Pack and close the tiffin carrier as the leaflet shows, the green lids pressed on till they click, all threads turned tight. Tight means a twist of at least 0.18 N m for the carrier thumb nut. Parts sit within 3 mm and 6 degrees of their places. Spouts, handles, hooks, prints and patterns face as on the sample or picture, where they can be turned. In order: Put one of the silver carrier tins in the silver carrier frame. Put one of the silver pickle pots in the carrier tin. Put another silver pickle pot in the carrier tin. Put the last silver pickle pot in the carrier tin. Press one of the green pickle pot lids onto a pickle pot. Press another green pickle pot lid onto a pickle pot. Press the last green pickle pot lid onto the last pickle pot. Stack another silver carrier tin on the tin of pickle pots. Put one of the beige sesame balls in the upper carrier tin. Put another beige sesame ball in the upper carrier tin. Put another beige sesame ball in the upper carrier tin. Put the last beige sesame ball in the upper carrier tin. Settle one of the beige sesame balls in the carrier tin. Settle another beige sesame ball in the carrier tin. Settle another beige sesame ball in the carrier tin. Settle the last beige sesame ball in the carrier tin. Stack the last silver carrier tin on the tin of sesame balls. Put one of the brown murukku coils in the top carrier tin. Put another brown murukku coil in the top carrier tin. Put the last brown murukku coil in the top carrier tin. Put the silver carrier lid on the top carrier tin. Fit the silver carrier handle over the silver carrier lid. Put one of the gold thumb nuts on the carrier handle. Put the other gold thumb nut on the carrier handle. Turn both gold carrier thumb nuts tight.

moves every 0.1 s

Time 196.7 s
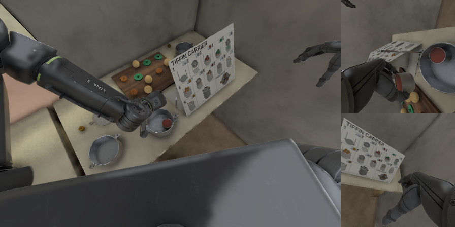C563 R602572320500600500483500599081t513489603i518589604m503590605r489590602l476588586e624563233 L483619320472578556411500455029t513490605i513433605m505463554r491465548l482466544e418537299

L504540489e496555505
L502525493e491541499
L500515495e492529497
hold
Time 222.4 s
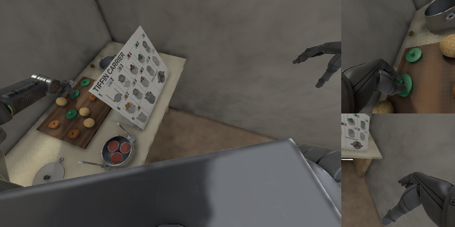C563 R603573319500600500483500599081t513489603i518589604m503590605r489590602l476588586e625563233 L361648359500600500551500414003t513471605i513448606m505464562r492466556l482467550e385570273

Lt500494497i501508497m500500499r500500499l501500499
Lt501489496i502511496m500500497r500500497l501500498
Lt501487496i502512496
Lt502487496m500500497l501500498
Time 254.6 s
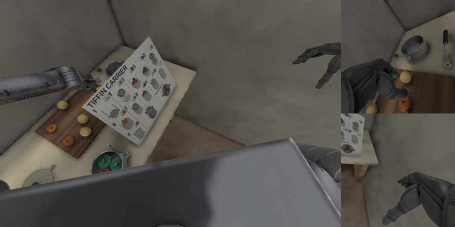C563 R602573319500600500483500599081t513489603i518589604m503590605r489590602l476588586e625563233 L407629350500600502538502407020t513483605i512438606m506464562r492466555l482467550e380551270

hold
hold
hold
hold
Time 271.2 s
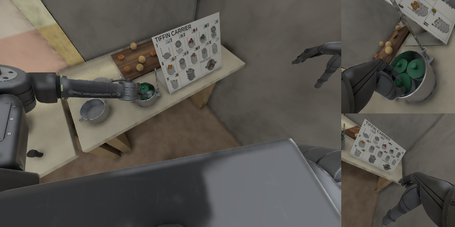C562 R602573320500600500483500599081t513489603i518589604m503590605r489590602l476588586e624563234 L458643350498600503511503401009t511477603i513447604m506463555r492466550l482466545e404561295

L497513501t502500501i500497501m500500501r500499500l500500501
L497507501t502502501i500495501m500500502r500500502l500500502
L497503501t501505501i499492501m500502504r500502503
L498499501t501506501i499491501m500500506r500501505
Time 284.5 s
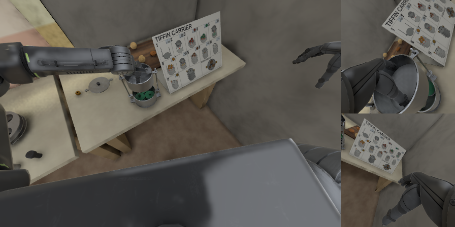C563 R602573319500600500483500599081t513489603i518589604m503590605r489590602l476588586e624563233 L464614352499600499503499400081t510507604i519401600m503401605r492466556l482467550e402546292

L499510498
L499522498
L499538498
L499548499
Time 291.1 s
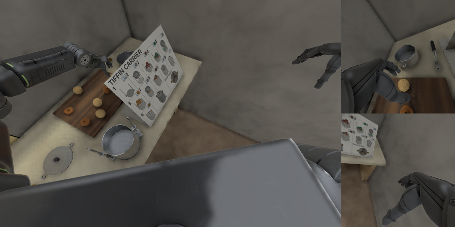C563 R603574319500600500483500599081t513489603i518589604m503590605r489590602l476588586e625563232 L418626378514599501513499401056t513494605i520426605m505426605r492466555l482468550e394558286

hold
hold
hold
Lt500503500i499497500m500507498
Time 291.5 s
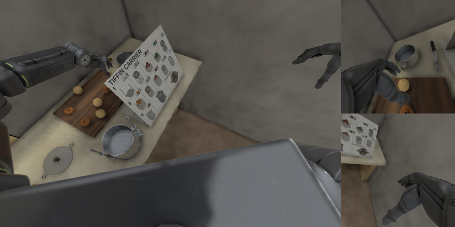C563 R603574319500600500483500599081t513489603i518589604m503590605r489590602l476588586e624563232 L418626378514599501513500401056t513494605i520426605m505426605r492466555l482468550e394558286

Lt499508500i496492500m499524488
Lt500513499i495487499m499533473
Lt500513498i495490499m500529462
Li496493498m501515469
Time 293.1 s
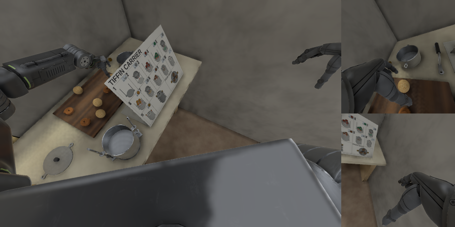C563 R603574319500600500483500599081t513489603i518589604m503590605r489590602l476588586e624563232 L417628380521598505521500402044t513500605i513423605m505463563r492466555l482468550e394560286

L487513512506482484500t500497500i500504500
L486514511506481484500t500496500i500505500
L487514511506483485500t500489500i501512500m500500498r500499498l500499498
L490513508505486489500t500499500i500503500m500500499r500499500l500499500
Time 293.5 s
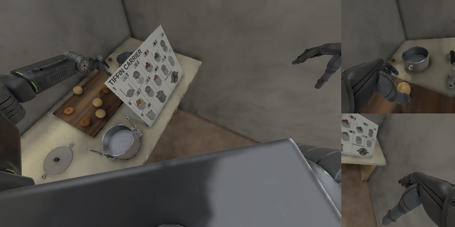C563 R603574319500600500483500599081t513489603i518589604m503590605r489590602l476588586e624563232 L413632384535593515539501408034t513493605i513430605m505463562r492466555l482467550e396566286

L493512505504491492500i500497500
L497510502m500500501r500500501l500500501
L498507501501497498500i500496500
L499505500
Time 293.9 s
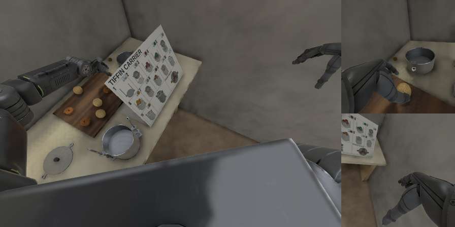C563 R603574319500600500483500599081t513489603i518589604m503590605r489590602l476588586e624563232 L412635386540589521546500411037t513494605i513427605m505463562r492466555l482467550e397569286

L499503500500499499500
hold
hold
hold
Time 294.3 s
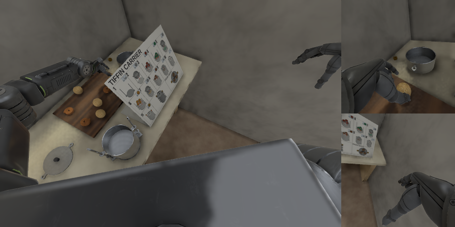C563 R603574319500600500483500599081t513489603i518589604m503590605r489590602l476588586e624563232 L412636386540589521547500412037t513495605i513427605m505463562r492466555l482467550e398570286

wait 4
L500499498
hold
hold
hold
L500507499501499500500
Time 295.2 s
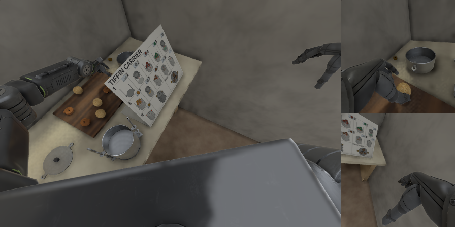C563 R603574319500600500483500599081t513489603i518589604m503590605r489590602l476588586e624563232 L412636386540589521547500412037t513495605i513427605m505463562r492466555l482467550e398570286

L500515499
L500524499
L499528499
L500528499
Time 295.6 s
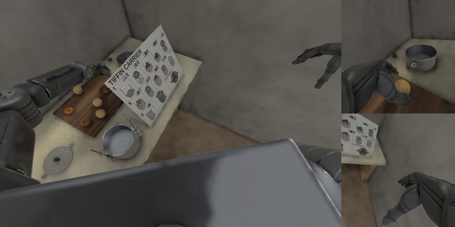C563 R603574319500600500483500599081t513489603i518589604m503590605r489590602l476588586e624563232 L412642386540589522547500412037t513495605i513427605m505463562r492466555l482467550e400573287

L499524498
L500516499
hold
hold
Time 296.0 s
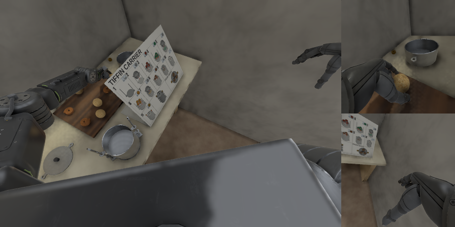C563 R603574319500600500483500599081t513489603i518589604m503590605r489590602l476588586e624563232 L412648386540589522547500412037t513495605i513427605m505463562r492466555l482467550e403578288

hold
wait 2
Lt500498500i500503500
Lt500496500i500505500
Li500505500
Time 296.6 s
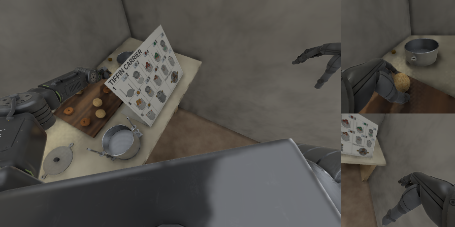C563 R603574319500600500483500599081t513489603i518589604m503590605r489590602l476588586e624563232 L412649386540589522548501412034t513493605i513429605m505463562r492466555l482467550e404578288

Lt500496500i500505500
Lt500497500i500505500
Lt500497500i500505500
Lt500496500i500502500
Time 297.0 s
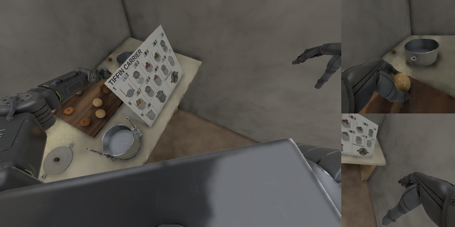C563 R603574319500600500483500599081t513489603i518589604m503590605r489590602l476588586e624563232 L412649386540589522548501412029t513490605i513434605m505463562r492466555l482467550e404578288

Lt500497500i500503500
Lt500494499i500505499m500500498r500500498l500500498
Lt500495499i501506499m500500497
Lt500494499i501507499r500500497l501500498
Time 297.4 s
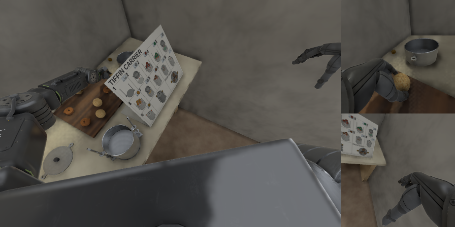C563 R603574319500600500483500599081t513489603i518589604m503590605r489590602l476588586e624563232 L412649386540589522548501412027t513489604i513436605m505463560r492466554l482467549e404578288

Lt500494500m500500497l501500498
Lm500500497r500500498
Lr500500498l500500498
hold
L500498498
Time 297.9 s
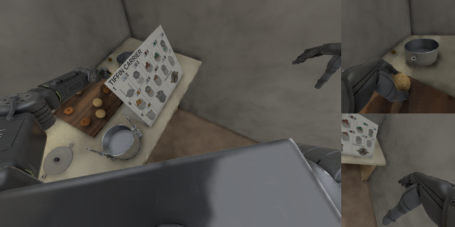C563 R603574319500600500483500599081t513489603i518589604m503590605r489590602l476588586e624563232 L412649386540589522548501412027t513489605i513436605m505463557r492466551l482467546e404578288

L501492494500502500500m500500499r499499499l500499499
L503485489500505500500e483486493
L506481479500511500500e473482485
L510480468500517500500e467482479
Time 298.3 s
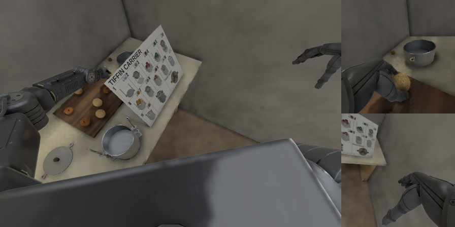C563 R603574319500600500483500599081t513489603i518589604m503590605r489590602l476588586e624563232 L412645384540589521544501410027t513489605i513436605m505463556r491465550l482466545e400575286

L513481459500522500500
L514481454500525500500
L515481451500526499500
L516481450500527499500
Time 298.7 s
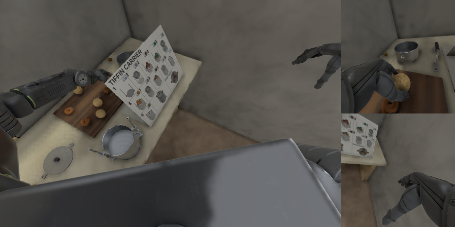C563 R603574319500600500483500599081t513489603i518589604m503590605r489590602l476588586e625563232 L416641371544589511522501403027t513489605i513436605m505463556r491465550l482466545e389571277

L517481450500527499500
L517480451500528500500
L517481451500528500500
L517480451500528499500
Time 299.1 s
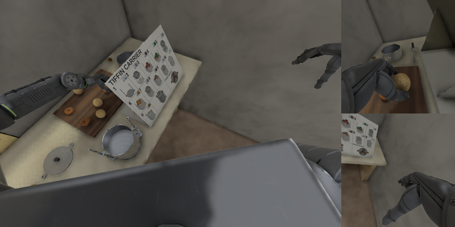C563 R603574319500600500483500599081t513489603i518589604m503590605r489590602l476588586e625563232 L421635357545589498495501400026t513489605i513436605m505463556r491465550l482466545e382570267

L517481451500527499500
L517481451500527499500e487493477
L517481451500527499500t501494499r500500499
L516481451500528500500
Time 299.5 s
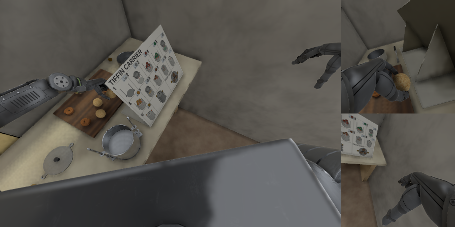C563 R603574320500600500483500599081t513489603i518589604m503590605r489590602l476588586e625563233 L426630342543589486468501405026t513489605i513436605m505463556r491465550l482466545e377568259

L517482451499528500500
L517482451499528500500
L517482451499527499500
L517482450500527499500
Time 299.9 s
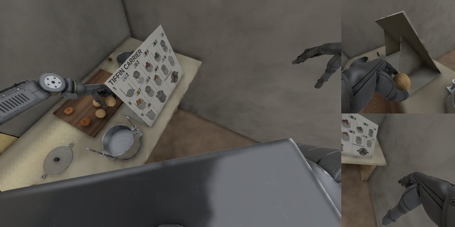C563 R603574320500600500483500599081t513489603i518589604m503590605r489590602l476588586e625563233 L431624327537589475443500418026t513488604i513436605m505463556r491465549l482466545e374566253

L517481451500527499500
L517482450500528500500
L517482451499528500500
L517482451499528500500e496490492
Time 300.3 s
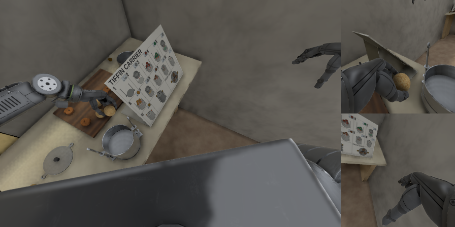C563 R603574320500600500483500599081t513489603i518589604m503590605r489590602l476588586e625563233 L436619312528590466422500437026t513488604i513436605m505463556r491465549l482466545e373564249

L517481451499527500500
L517481450499527499500
L518482450500527499500
L517482450500527499500
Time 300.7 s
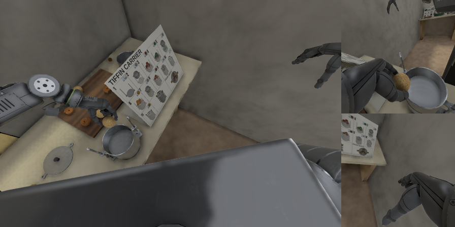C563 R603574320500600500483500599081t513489603i518589604m503590605r489590602l476588586e625563233 L441614297518589459408500461026t513488604i513436605m505463556r491465549l482466545e372562247

L517483450500527500500
L517487451499527500500
L516503456499524500500
L513519463499521500500
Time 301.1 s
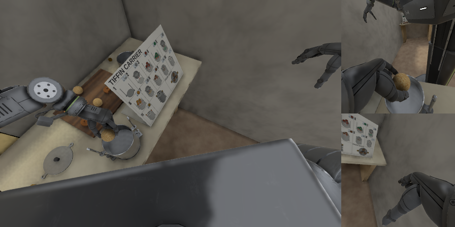C563 R603574320500600500483500599081t513489603i518589604m503590605r489590602l476588586e625563233 L445610283506590456401500487026t513488604i513436605m505463556r491465549l482466545e372561246

L509528474
L505527484500508500500
L502519492
L501512497
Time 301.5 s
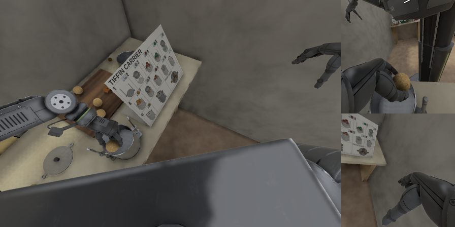C563 R603574320500600500483500599081t513489603i518589604m503590605r489590602l476588586e625563233 L447618276500589455400500499026t513488604i513436605m505463556r491465549l482466545e372565248

L500507498
L500504499
hold
hold
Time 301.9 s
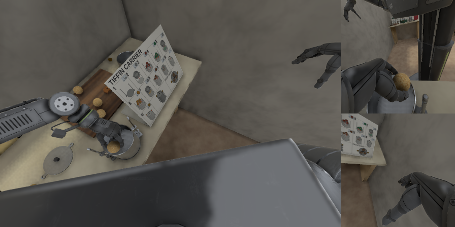C563 R603574320500600500483500599081t513489603i518589604m503590605r489590602l476588586e625563233 L447620276500589455400500499026t513488604i513436605m505463556r491465549l482466545e373566248

hold
L498506500
L497514501
L497523500
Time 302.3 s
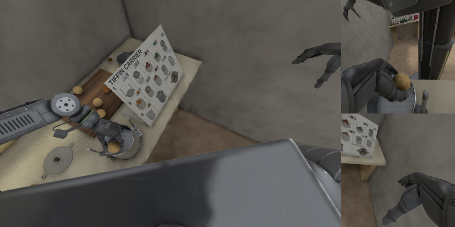C563 R603574320500600500483500599081t513489603i518589604m503590605r489590602l476588586e625563233 L447622277500589455400500499026t513488604i513436605m505463556r491465549l482466545e373566248

L498530500
L499532499e504510506
L500531499e504509507
L500525499
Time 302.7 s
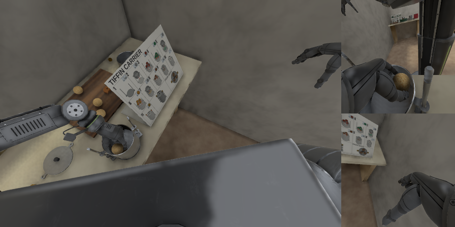C563 R603574320500600500483500599081t513489603i518589604m503590605r489590602l476588586e625563233 L447632277500589455400500499026t513488604i513436605m505463556r491465549l482466545e374569249

L500518499
hold
hold
L499502499
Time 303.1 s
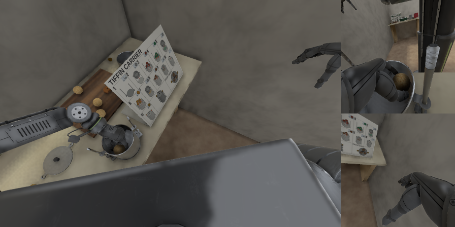C563 R603573320500600500483500599081t513489603i518589604m503590605r489590602l476588586e625563233 L447635277500589455400500499026t513488604i513436605m505463556r491465549l482466545e374571250

hold
hold
L500500499
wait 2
Lt500497500i500503500
Lt500499500i500499500
Lt500501500
Lt500502500i500498500
Lt500503500i500498500
hold
Lt500501500i500498500m500500501r500500501l500500501
Li500498500m500500504l500501502
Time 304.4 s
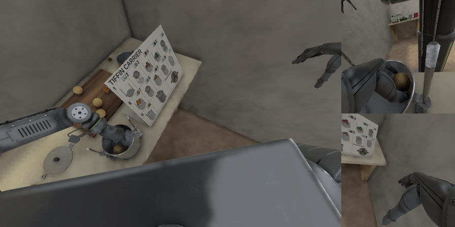C563 R603574320500600500483500599081t513489603i518589604m503590605r489590602l476588586e625563233 L447635277500589455400500499031t513491604i513433605m505463556r491465550l482466545e374571250

L499494499m500500505r500500502l500501503
L499485499t500499500l501501503
L495473503501499500500m500500503r500500502l501501502
L489460510503496501500l500500501
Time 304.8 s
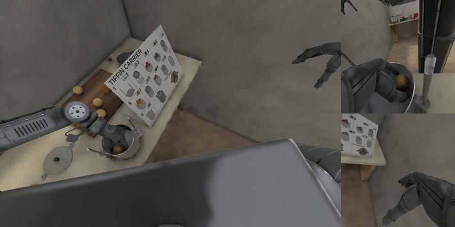C563 R603574320500600500483500599081t513489603i518589604m503590605r489590602l476588586e625563233 L446632277500590456400500499031t513491604i513431605m505463561r491465552l482467549e374569250

L479457520506491502500r500500502l500500501
L469462530509486503500l500500501
L460472539511482504500r500500502
L455480544512480504500
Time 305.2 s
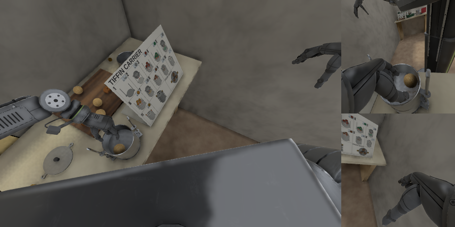C563 R602574320500600500483500599081t513489603i518589604m503590605r489590602l476588586e625563233 L439621285503593463401498487030t513490604i513431605m505464562r491465554l482467550e371563244

L453485546513479505500
L452487547514479505500r500501501
L453489547514479505500
L452490547514479505500
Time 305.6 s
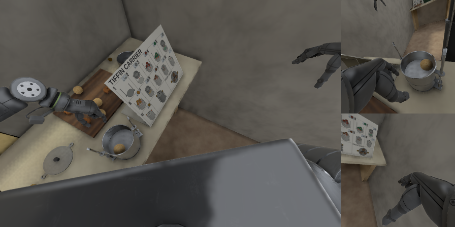C563 R603573320500600500483500599081t513489603i518589604m503590605r489590602l476588586e625563233 L425617300505597477406497465030t513490604i513431605m505464562r491466555l482467550e370559239

L453491547514479506500
L453493547514479506500
L453498548514478508500e500496504
L454503548513478509500
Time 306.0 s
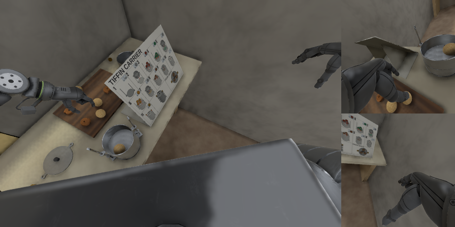C563 R603573320500600500483500599081t513489603i518589604m503590605r489590602l476588586e625563233 L411615316503600491416498445030t513490604i513431605m505464562r491466555l482467550e370558238

L455509547512478510500
L456515547511479511500
L457520546510479512500
L457523546509479513500
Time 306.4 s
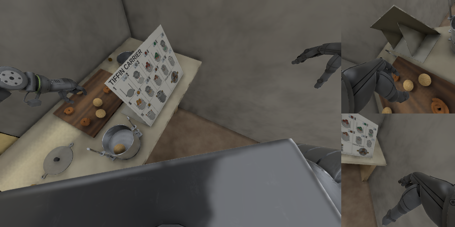C563 R603574320500600500483500599081t513489603i518589604m503590605r489590602l476588586e625563233 L397618331494600502431497428030t513490604i513431605m505464562r491466555l482467550e371560243

L457524546509479513500
L458524546509479513500
L458524547509479513500
L458524547509479514500
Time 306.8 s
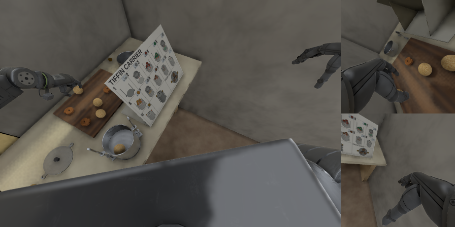C563 R603574320500600500483500599081t513489603i518589604m503590605r489590602l476588586e625563233 L384625345480598507449496414030t513490604i513431605m505464562r491466555l482467550e373563251

L459524546508479514500e517513539
L461524544508480513500
L467521537507483511500
L477519526506488508500
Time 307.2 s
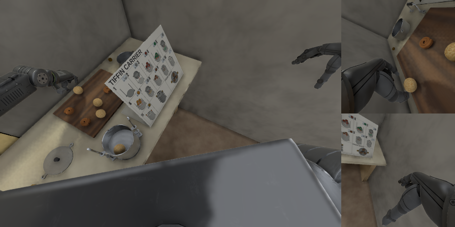C563 R603574320500600500483500599081t513489603i518589604m503590605r489590602l476588586e625563232 L371632359466594509469498405030t513490604i513431605m505464562r491466555l482467550e379568262

L487515515504493506500
L493512508502496504500
L497508504
L498505502
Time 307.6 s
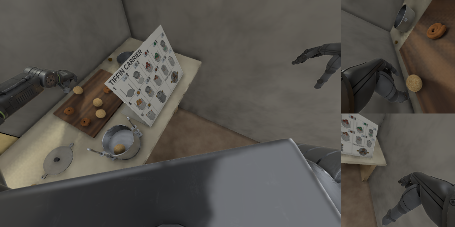C563 R603574319500600500483500599081t513489603i518589604m503590605r489590602l476588586e625563232 L367636363461592509475499403030t513490604i513431605m505464562r491466555l482467550e382570267

hold
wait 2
L500500499
hold
hold
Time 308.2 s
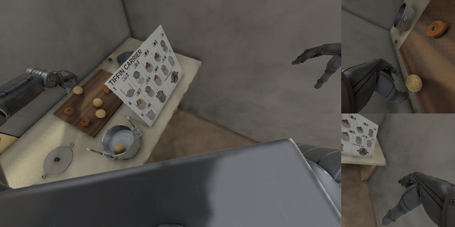C563 R603574319500600500483500599081t513489603i518589604m503590605r489590602l476588586e625563232 L367637363461591509475499403030t513490604i513431605m505464562r491466555l482467550e382571267

hold
L500506498501499500500t500502500i500497500
L501513498t500504500i500496500
L501522498i500496500
L501527498
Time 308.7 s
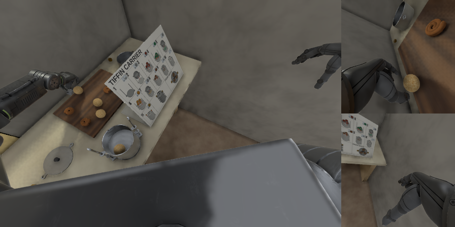C563 R603574320500600500483500599081t513489603i518589604m503590605r489590602l476588586e625563232 L367640363461591510476500403035t513493604i513428605m505464562r491466555l482467550e383572268

L501526499
L500522499
L500514499
hold
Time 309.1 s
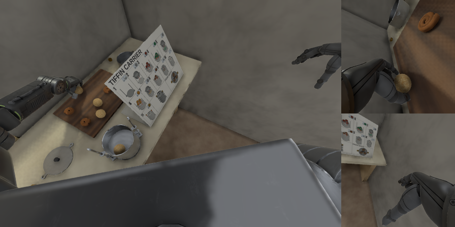C563 R603574319500600500483500599081t513489603i518589604m503590605r489590602l476588586e625563232 L367648363461591510476500403036t513494604i513427605m505464562r491466555l482467550e385576269

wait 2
L500500499
hold
Lt500496500i500503500
Lt500494500i500506500
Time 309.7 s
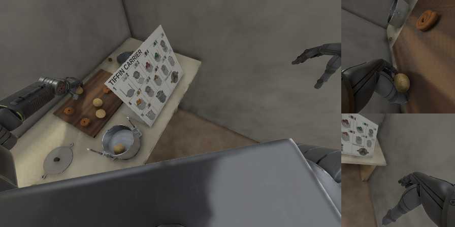C563 R603574320500600500483500599081t513489603i518589604m503590605r489590602l476588586e625563232 L367649363461591510476500403034t513493604i513428605m505464562r491466555l482467550e385577270

hold
Lt500495500i500505500
Li500505500
Lt500501500i500505500
Lt500497500i500503500
Lt500494500i500505500m500500498r500500498l501500498
Lm500500497
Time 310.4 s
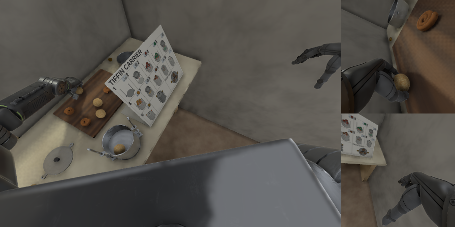C563 R603574320500600500483500599081t513489603i518589604m503590605r489590602l476588586e625563232 L367649363461591510476500403028t513489605i513434605m505464562r492466555l482467550e385576270

Lt500493499i501506499r500500497
Lt500493499i501507499m500500497l500500498
Lm500500497r500500498
Lr500500498l500500498
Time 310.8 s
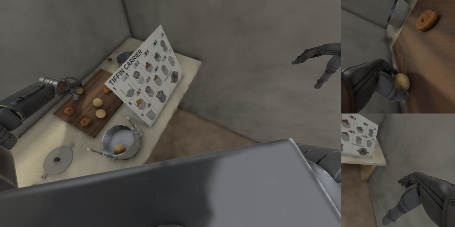C563 R603574319500600500483500599081t513489603i518589604m503590605r489590602l476588586e625563232 L367649363461591510476500403026t513488604i513435605m505463557r492467552l482467547e386577270

hold
hold
L504492497
L510484495
L524477490500501500500
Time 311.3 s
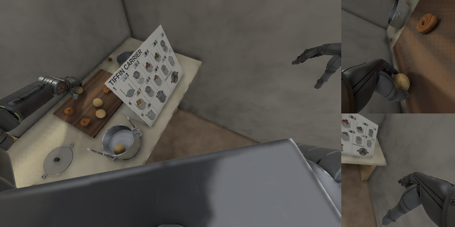C563 R603574319500600500483500599081t513489603i518589604m503590605r489590602l476588586e625563232 L369646362461591510476500403026t513488604i513435605m505464557r492467551l482467546e385576269

L539474484500502500500
L551473478
L558472475500502500500e485488478
L560472475500503500500
